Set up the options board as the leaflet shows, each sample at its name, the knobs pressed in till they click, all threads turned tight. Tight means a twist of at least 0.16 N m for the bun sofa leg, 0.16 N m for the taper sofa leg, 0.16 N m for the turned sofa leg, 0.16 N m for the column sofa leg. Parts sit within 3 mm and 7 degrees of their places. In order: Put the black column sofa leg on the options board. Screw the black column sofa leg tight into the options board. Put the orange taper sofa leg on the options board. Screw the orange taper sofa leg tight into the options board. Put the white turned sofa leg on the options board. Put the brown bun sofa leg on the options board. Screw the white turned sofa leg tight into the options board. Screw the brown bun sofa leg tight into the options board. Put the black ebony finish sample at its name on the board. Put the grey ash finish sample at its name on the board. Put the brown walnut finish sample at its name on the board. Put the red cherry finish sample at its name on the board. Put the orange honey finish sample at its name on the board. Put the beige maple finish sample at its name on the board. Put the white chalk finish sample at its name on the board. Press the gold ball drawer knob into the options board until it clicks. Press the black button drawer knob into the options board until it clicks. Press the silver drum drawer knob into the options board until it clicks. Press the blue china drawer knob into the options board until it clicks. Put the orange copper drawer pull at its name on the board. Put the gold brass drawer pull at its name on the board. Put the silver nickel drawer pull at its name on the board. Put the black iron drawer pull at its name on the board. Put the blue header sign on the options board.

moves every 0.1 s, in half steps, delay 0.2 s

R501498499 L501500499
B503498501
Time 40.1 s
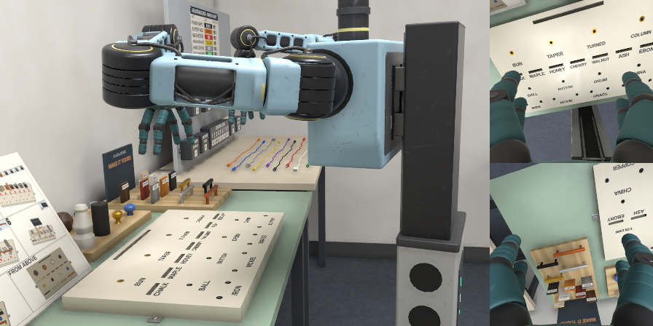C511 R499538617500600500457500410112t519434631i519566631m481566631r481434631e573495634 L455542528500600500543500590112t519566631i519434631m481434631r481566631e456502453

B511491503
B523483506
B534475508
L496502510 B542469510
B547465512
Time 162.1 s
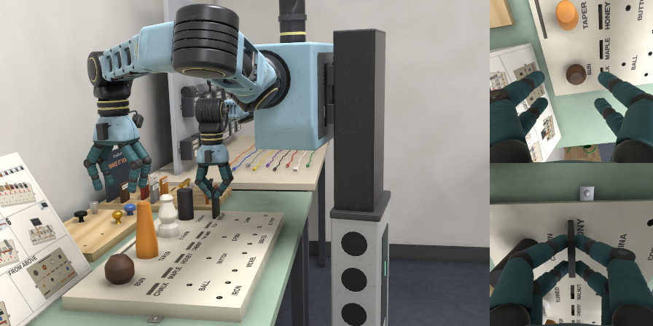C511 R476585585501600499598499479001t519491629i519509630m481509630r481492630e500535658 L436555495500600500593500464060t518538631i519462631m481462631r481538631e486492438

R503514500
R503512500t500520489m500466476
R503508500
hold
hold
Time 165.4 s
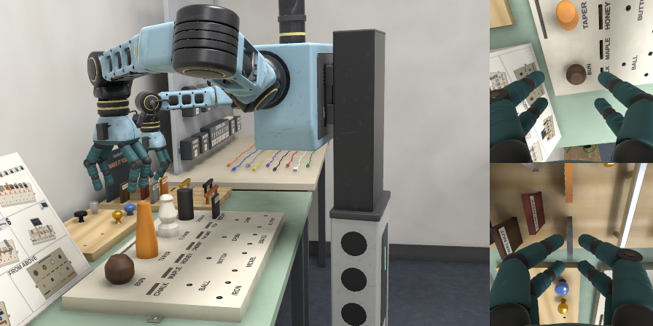C511 R426581633500600500598500479015t519484631i519516631m481516631r481484631e497524661 L436555495500600500593500464060t518538631i519462631m481462631r481538631e487492438

R503512500
R503524500
R503534500
R503538500
R503534500
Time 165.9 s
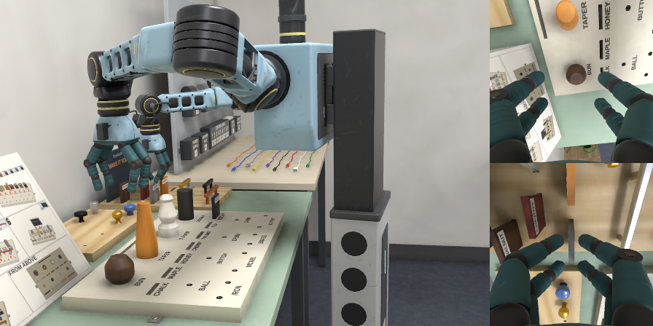C511 R426585633500600500598500479015t519484631i519516631m481516631r481484631e497525660 L436555495500600500593500464060t518538631i519462631m481462631r481538631e487492438

R503526500
R503514500
hold
hold
hold
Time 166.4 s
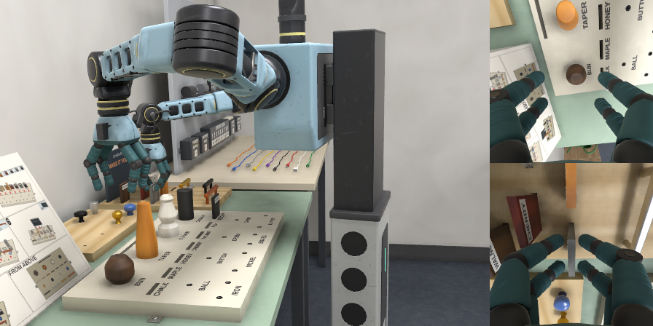C511 R426590633500600500598500479015t519484631i519516631m481516631r481484631e497527660 L436555495500600500593500464060t518538631i519462631m481462631r481538631e487492438

Rt500505500i500496500m500496500r500505500
hold
Rt500505500i500496500m500496500
Rt500505500i500496500m500496500r500505500
Rt500505500i500496500m500496500r500505500
Rt500499500i500501500m500501500r500502500
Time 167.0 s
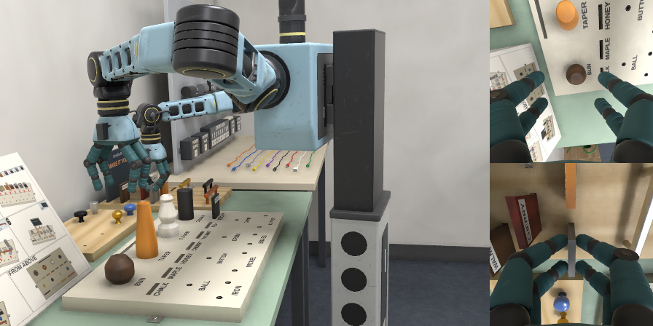C511 R426590633500600500598500479006t519490631i519512631m481512631r481489631e497527660 L436555495500600500593500464060t518538631i519462631m481462631r481538631e487492438

Rt500509495i500486493m500486493r500513493
Rt500518490i500472484m500472484r500526484
Rt500524485i500464475m500464475r500534475
R503492500
R503484500i500466476
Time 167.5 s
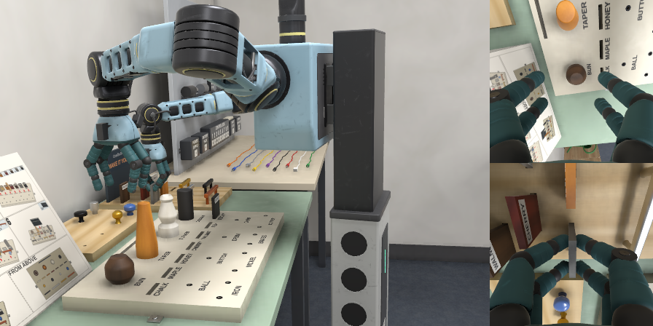C511 R426590633500600500598500479001t519492630i519510630m481509630r481492630e497527660 L436555495500600500593500464060t518538631i519462631m481462631r481538631e487492438

R501470501t500522487r500533477
R503460500
R507448487
R516442471
R530436445
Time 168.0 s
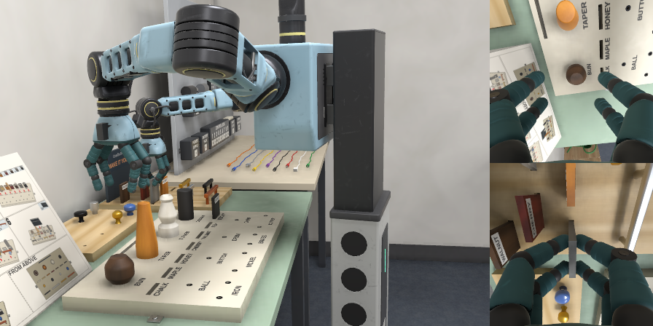C511 R426582632500600500598500479001t519492630i519510630m481509630r481492630e497525661 L436555495500600500593500464060t518538631i519462631m481462631r481538631e487492438

R545432426
R559432409
R568436400
R575442396
R579450395
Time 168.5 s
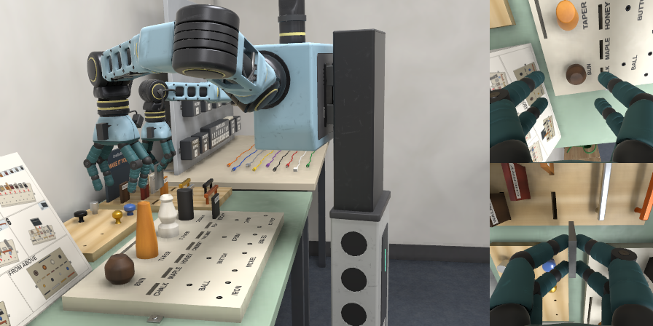C511 R437568615499600501598501479001t519492630i519510630m481509630r481492630e497521662 L436555495501600500593500464060t518538631i519462631m481462631r481538631e487492438

R583458394
R585468392499500496500
R586478391e468482467
R586492391e464476460
R586512391e462486453 Le496508499
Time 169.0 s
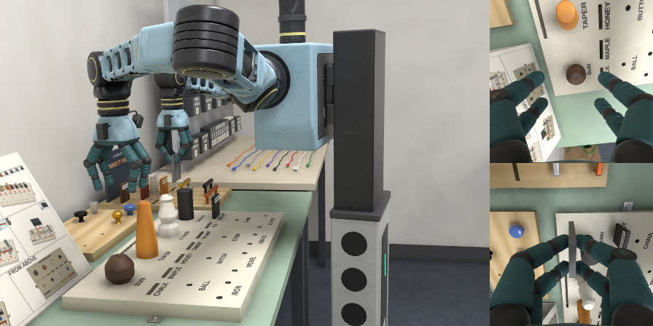C511 R454561591500600501598500479001t519492630i519510630m481509630r481492630e493519657 L436555495501600500593500464060t518538631i519462631m481462631r481538631e487492438

R583532394497498497500
R573556403
R563576416
R546586438
R529582461
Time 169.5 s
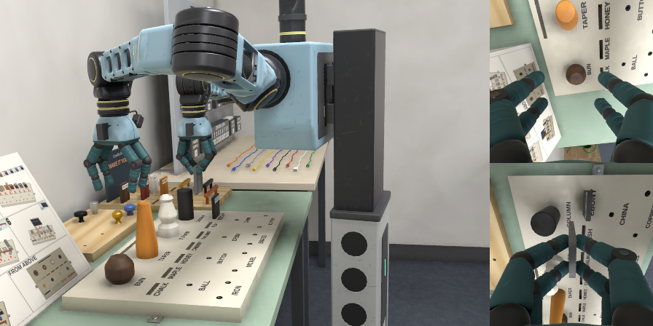C511 R468569572501600500598499480001t519492630i519510630m481509630r481492630e485521646 L436555495501600500593499464060t518538631i519462631m481462631r481538631e486493438

R516564482
R509542492
R504522499
R503510500
R501504501
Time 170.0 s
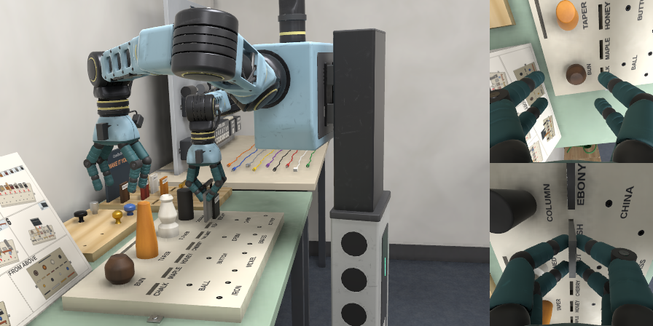C511 R472582567501600500598499480001t519492630i519510630m481509630r481492630e485527642 L436555495500600500593500464060t518538631i519462631m481462631r481538631e486493438

hold
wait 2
R501500501499500499500
R501504501
R501506501
R503508500
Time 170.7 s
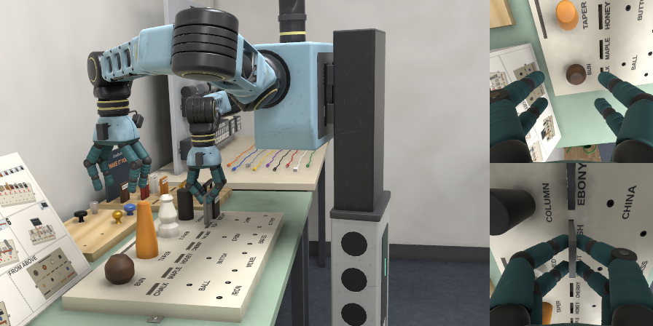C511 R472583567502600499598498480001t519492630i519510630m481509630r481492630e485527642 L436555495500600500593500464060t518538631i519462631m481462631r481538631e486493438

R503510500t500521488m500465475
R503512500
R504514501
R504514501
R503514503
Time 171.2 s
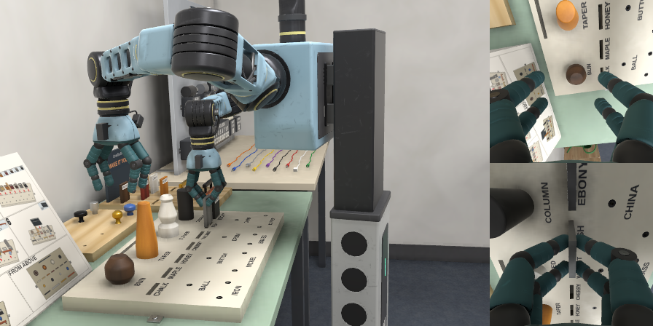C511 R472585566502600499598498480001t519492630i519510630m481509630r481492630e486528642 L436555495500600500593500464060t518538631i519462631m481462631r481538631e486493438

R501514501
R501512501
R503508500
R503504500
hold
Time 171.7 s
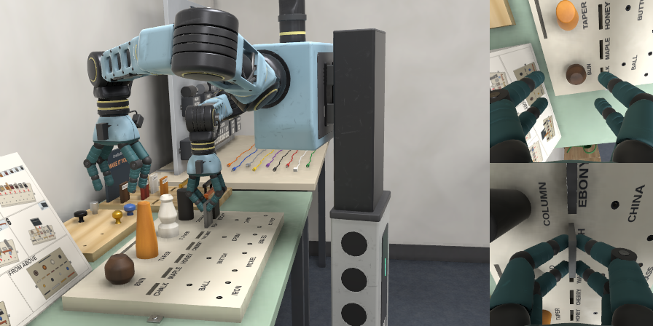C511 R472588567502600499598498480001t519492630i519510630m481509630r481492630e486530642 L436555495500600500593500464060t518538631i519462631m481462631r481538631e486493438

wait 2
Rt500511495i500481490m500481490r500518490
Rt500499500i500499500m500499500r500499500
Rt500498500i500502500m500502500r500498500
Rt500496500i500504500m500504500r500497500
R501494501r500498500
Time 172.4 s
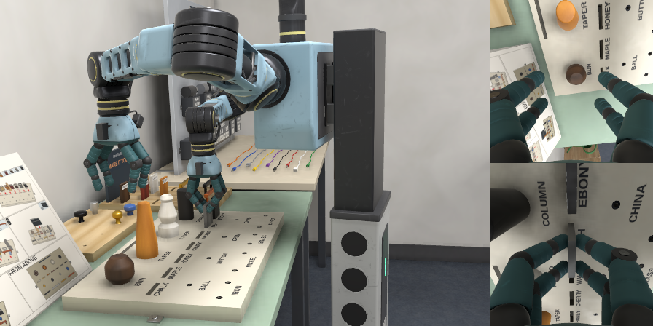C511 R472589567502600499598498480005t519490630i519511631m481511631r481489631e486530642 L436555495500600500593500464060t518538631i519462631m481462631r481538631e486493438

R501486501
R501474501t500498500m500502500r500497500
R503464503t500498500i500501500r500497500
R497454508t500497500i500502500m500502500
R488448520t500498501
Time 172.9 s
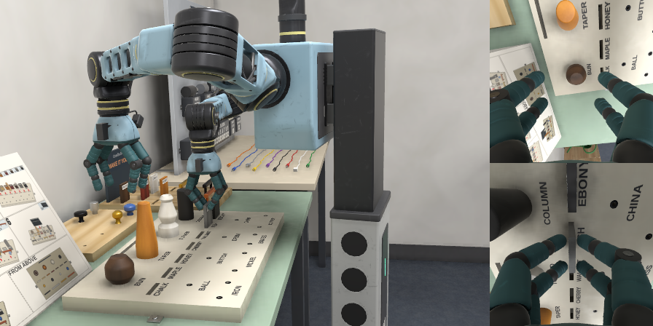C511 R472585567502600499598498480012t519486630i519514630m481514631r481486631e486528642 L436555495500600500593500464060t518538631i519462631m481462631r481538631e486493438

R468450539500500503500i500501501r500499501
R450454560501500504500
R431466578501500507500r500499500
R418478588501500507500
R411492592501500507500
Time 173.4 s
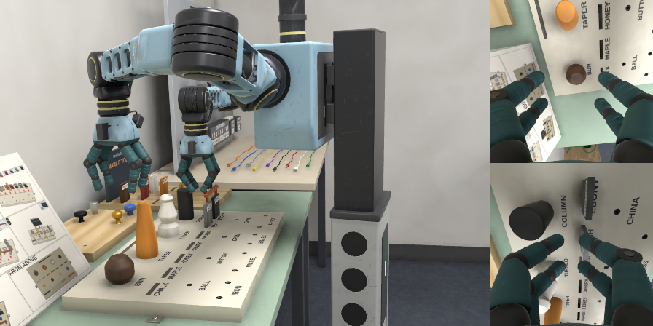C511 R464575576500600499598500480015t519484631i519516631m481516631r481484631e488522649 L436555495500600500593500464060t518538631i519462631m481462631r481538631e486493438

R408498592503500509500
R408504592504500510500
R410508591504500510500
R410512591504502510500
R410514591504502510500
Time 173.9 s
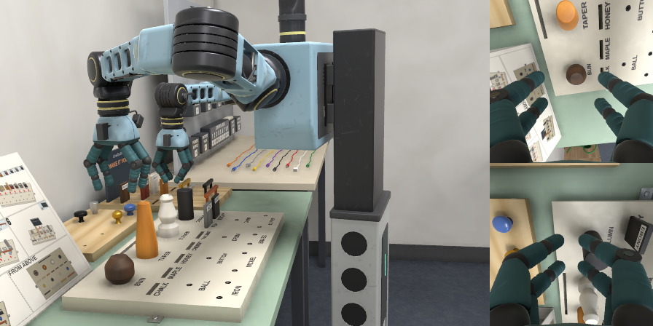C511 R443575595495600500598505480015t519484631i519516631m481516631r481484631e492520656 L436555495500600500593500464060t518538631i519462631m481462631r481538631e486493438

R408514592503500511500
R408514592503500511500
R410514594
R413514594503500509500
R415512594503500509500
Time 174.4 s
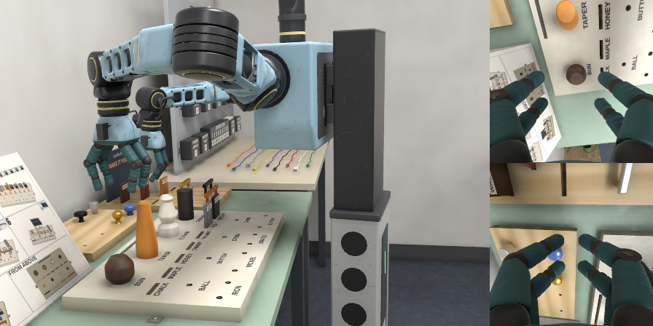C511 R423578615489599502597511480015t519484631i519516631m481516631r481484631e493519657 L436555495500600500593500464060t518538631i519462631m481462631r481538631e487493438

R420510592503500509500
R432508583
R447508571
R464508552
R478508535
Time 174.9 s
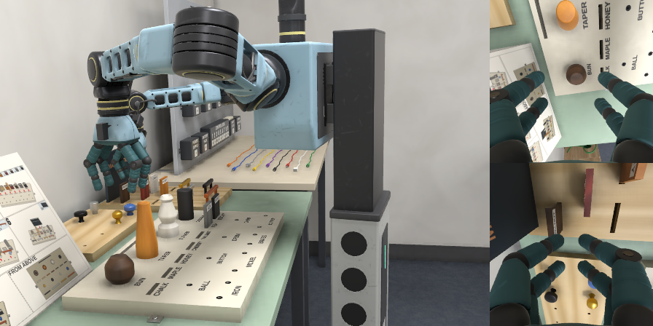C511 R405580635486599503597515480015t519484631i519516631m481516631r481484631e489519651 L436555495500600500593500464060t518538631i519462631m481462631r481538631e487493438

hold
R498502507
R501500501
hold
hold
R499512501501502501500 Le497514500
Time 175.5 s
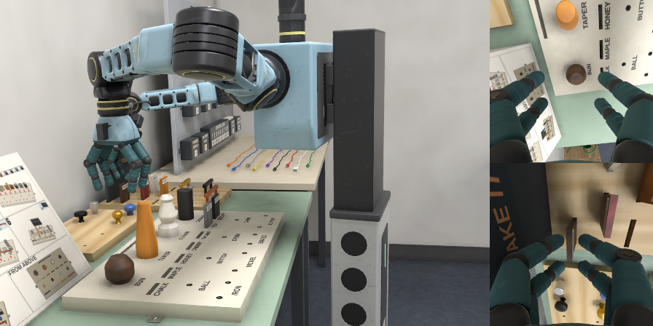C511 R403581638485599503597516480015t519484631i519516631m481516631r481484631e487520649 L436555495500600500593500464060t518538631i519462631m481462631r481538631e487493438

R494524503
R494536503
R496538501
R500534500
R503524500
R503514503
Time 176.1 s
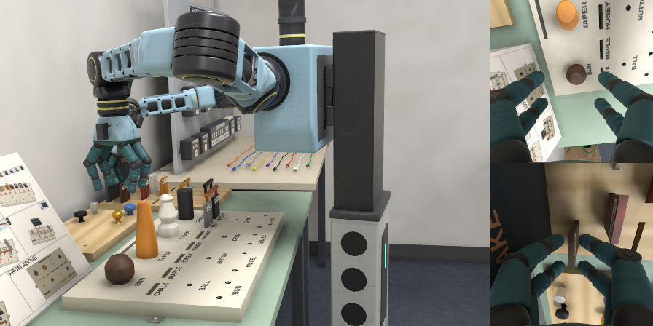C511 R402587638485599504597516479015t519484631i519516631m481516631r481484631e486523646 L436555495500600500593500464060t518538631i519462631m481462631r481538631e487494438

hold
hold
hold
hold
Rt500505500i500494500m500496501r500504501
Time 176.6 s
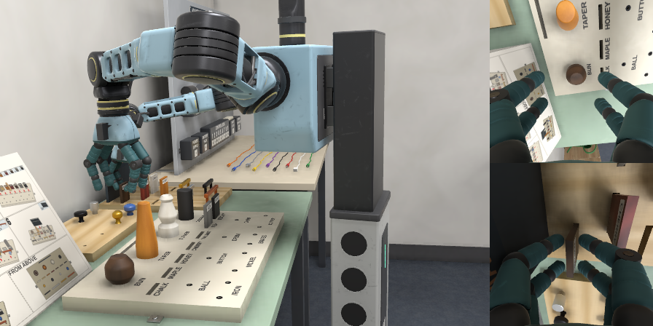C511 R402590639484599504597516479015t519484631i519516631m481516631r481484631e486524646 L436555495500600500593500464060t518538631i519462631m481462631r481538631e487494438

hold
Rt500505500i500494500m500496500r500505500
Rt500505500i500494500m500495500r500506500
Rt500501500i500499500m500494500r500506500
Rt500501500i500497499m500499500r500501500
Rt500511495i500483492m500486493r500515493
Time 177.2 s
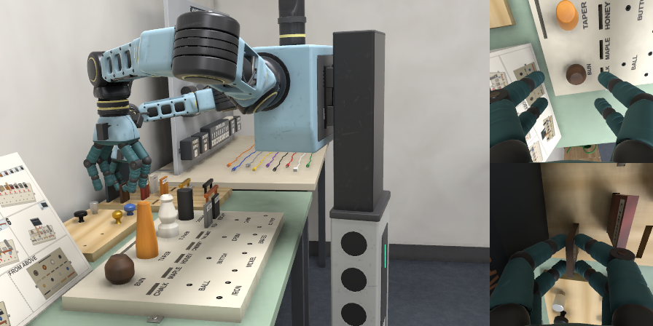C511 R402590639484599504597516479006t519489632i519511632m481511632r481489632e486524646 L436555495500600500593500464060t518538631i519462631m481462631r481538631e487494438

Rt500520489i500470482m500473483r500528482
Rt500526484i500462472m500464474r500536473
Ri500463473m500466475r500535474
R503494500t500524485
R503488500
R503476500m500466476
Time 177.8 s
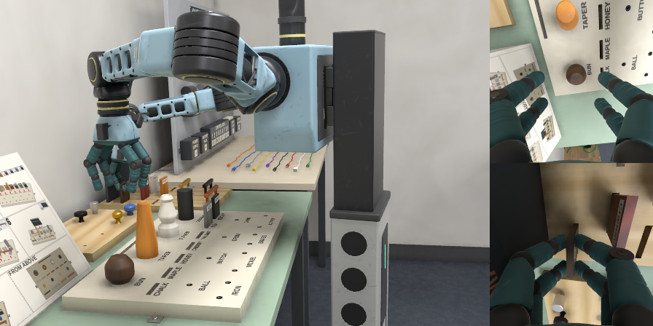C511 R402590638485599504597516479001t519491630i519509631m481509630r481491631e486524646 L436555495500600500593500464060t518538631i519462631m481462631r481538631e487494438

R503464500
R506456492
R510454476
R522454448
R536454423499500499500
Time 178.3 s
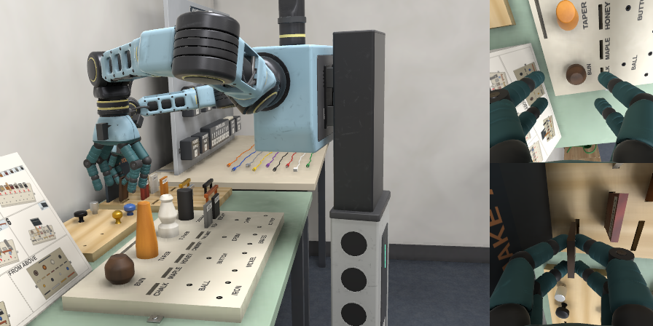C511 R402582636484599504596516479001t519492630i519509631m481509631r481492631e486521648 L436555495501600500593500464060t518538631i519462631m481462631r481538631e487494438

R551456403
R562460392499500496500
R571464386
R576468386497500494500
R581472385497500494500
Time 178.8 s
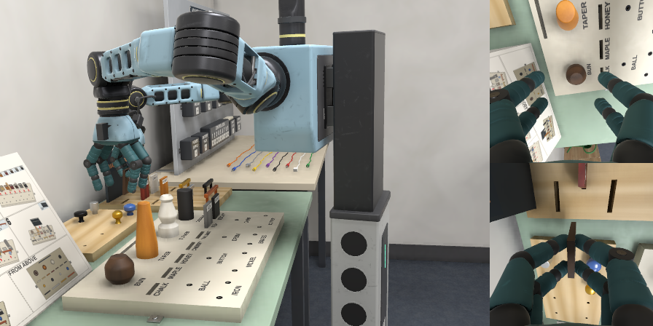C511 R414573614485599504597515479001t519492630i519509631m481509631r481492631e488518651 L436555495501600500593500464060t518538631i519462631m481462631r481538631e487494438

R585476387
R586478388497498494500
R589482391497498494500
R590486392497500494500t500523486m500466475r500534475
R593490392497500494500
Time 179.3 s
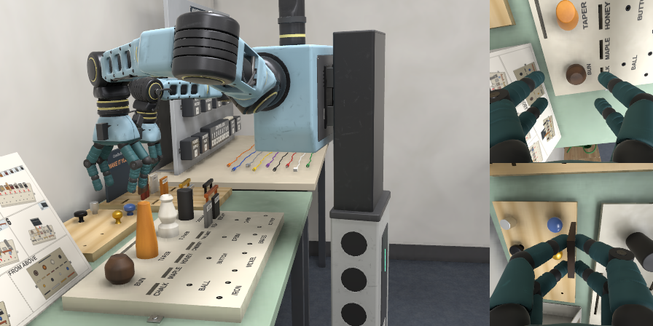C511 R431568590488599503597512480001t519492630i519509631m481509631r481492631e486517649 L436555495501600500593500464060t518538631i519462631m481462631r481538631e487494438

R595492394499500493500
R596496392
R598502394
R596510395499500496500
R593520401
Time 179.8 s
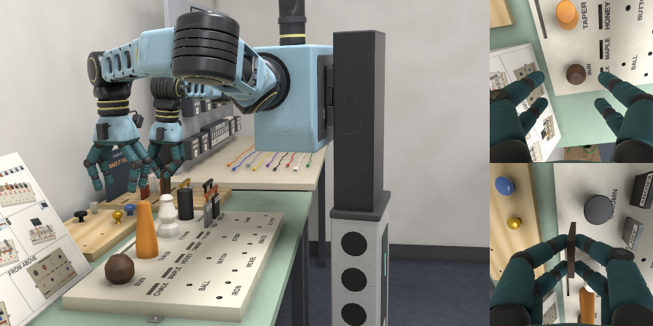C511 R449567569491600503597510479001t519492630i519509631m481509630r481492631e482518639 L436555495501600500593500464060t518538631i519462631m481462631r481538631e486494438

R589532405497498494500
R573548420
R554560441
R533560465
R517548483
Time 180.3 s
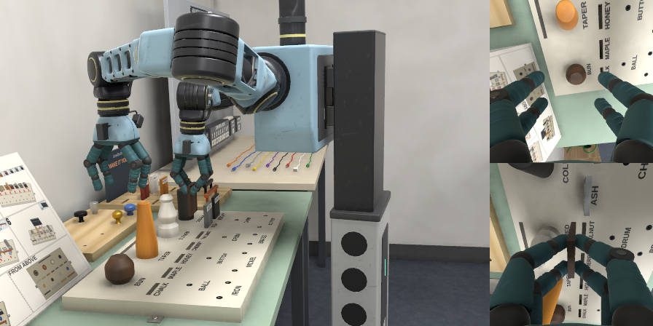C511 R466575550493600502598507480001t519492630i519509631m481509630r481492631e478523625 L436555495500600500593500464060t518538631i519462631m481462631r481538631e486494438

R509530494
R503516500
hold
hold
Rt500522487i500463473
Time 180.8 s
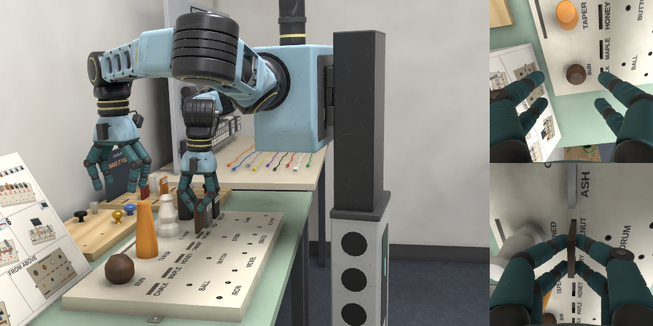C511 R468582548494600502598507480001t519492630i519509631m481509630r481492631e479526623 L436555495500600500593500464060t518538631i519462631m481462631r481538631e486494438

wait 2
R504502501501502501500
R504504501503502503500
R504508501
R503508503
R503512503
R503512503
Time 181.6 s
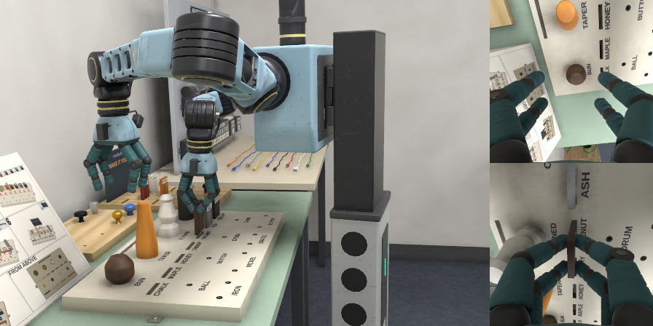C511 R468584548492600503598508479001t519492630i519509631m481509630r481492631e479526623 L436555495500600500593500464060t518538631i519462631m481462631r481538631e486494438

R503514500
R503514500
R503514500
R501514501
R501512501
